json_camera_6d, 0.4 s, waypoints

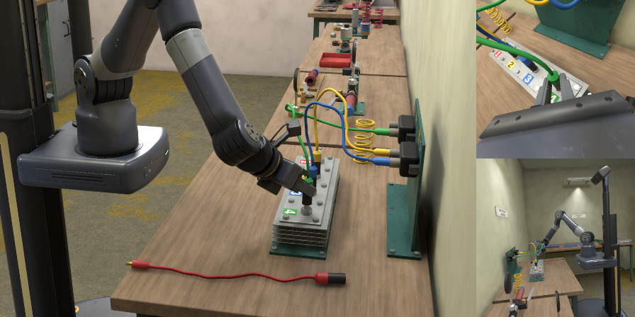R 136 60 1305, 62 40 67, 61 29 -74, 19. Base. Camera 659, 0 -93 -37
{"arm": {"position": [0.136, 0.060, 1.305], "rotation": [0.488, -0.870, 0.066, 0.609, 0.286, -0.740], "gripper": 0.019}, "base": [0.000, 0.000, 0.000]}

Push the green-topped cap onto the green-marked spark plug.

{"arm": {"position": [0.136, 0.084, 1.316], "rotation": [0.501, -0.862, 0.080, 0.609, 0.286, -0.740], "gripper": 0.000}, "base": [0.000, 0.000, 0.000]}
